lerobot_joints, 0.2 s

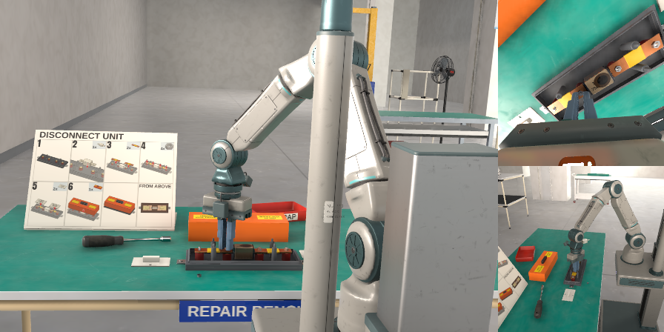R joints -12 25 28 114 -16 44 -100, 431 254 900, -1 0 -100, -52 -85 0, 9. Torso joints 469. Base. Camera -860 358 1339, 98 -12 -18, -11 -99 4
{"j1.pos": -11.6, "j2.pos": 25.5, "j3.pos": 27.6, "j4.pos": 113.9, "j5.pos": -15.9, "j6.pos": 44.4, "j7.pos": -100.3, "grip.pos": 8, "t1.pos": 469.1, "forward.pos": 0.0, "left.pos": 0.0, "turn_left.pos": 0.0}

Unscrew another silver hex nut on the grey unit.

{"j1.pos": -14.3, "j2.pos": 25.1, "j3.pos": 24.7, "j4.pos": 113.7, "j5.pos": -14.5, "j6.pos": 44.2, "j7.pos": -90.1, "grip.pos": 22, "t1.pos": 469.1, "forward.pos": 0.1, "left.pos": 0.0, "turn_left.pos": 0.0}
